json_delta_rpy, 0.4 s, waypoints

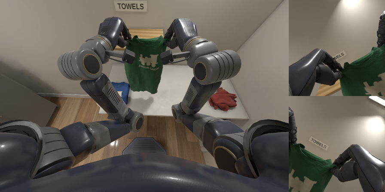R 484 -92 476, 68 24 -69, 70 3 71, 1, tips 17 37 124, 20 54 127, 4 51 126, -13 47 121, -28 49 109. L 487 67 477, 67 -26 -69, -70 7 -71, 0, tips 17 -38 124, 24 -52 126, 4 -51 125, -12 -47 122, -27 -49 109. Base. Head 0 60. Camera 100 -1 695, 50 0 -87, 0 -100 0

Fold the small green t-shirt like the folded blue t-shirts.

{"right": {"position": {"x": -1.6, "y": 0.6, "z": 0.2}, "grip": 0.00, "thumb": {"thumb_x": 1.0, "thumb_y": 27.7, "thumb_z": -12.7}, "index": {"index_x": -0.5, "index_y": -20.6, "index_z": -8.6}, "middle": {"middle_x": -0.2, "middle_y": -8.5, "middle_z": -4.5}, "ring": {"ring_x": 0.0, "ring_y": -0.1, "ring_z": 0.0}, "little": {"little_x": 0.1, "little_y": 0.2, "little_z": 0.0}}, "left": {"position": {"x": 0.0, "y": 0.0, "z": -0.2}, "thumb": {"thumb_x": 1.8, "thumb_y": -26.9, "thumb_z": -13.0}, "index": {"index_x": -4.6, "index_y": 17.6, "index_z": -7.7}, "middle": {"middle_x": 0.4, "middle_y": 8.4, "middle_z": -4.6}, "ring": {"ring_x": 0.0, "ring_y": -0.8, "ring_z": 0.0}, "little": {"little_x": -0.3, "little_y": -0.3, "little_z": 0.0}}, "head": {"pan": -0.1, "tilt": -0.1}}
